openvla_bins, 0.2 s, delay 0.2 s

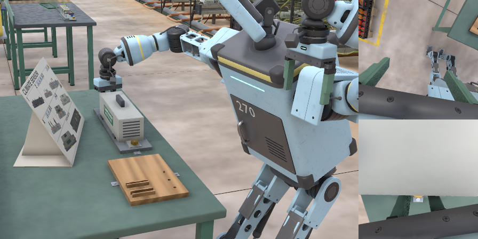R -303 -62 2113, -3 93 37, -82 19 -55, 31. L 298 -65 1165, -3 93 36, -51 -33 80, 110. Base. Camera 754, 4 -93 -36

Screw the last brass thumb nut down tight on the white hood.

128 128 128 131 47 96 71 128 128 128 128 128 128 255 128 128 128
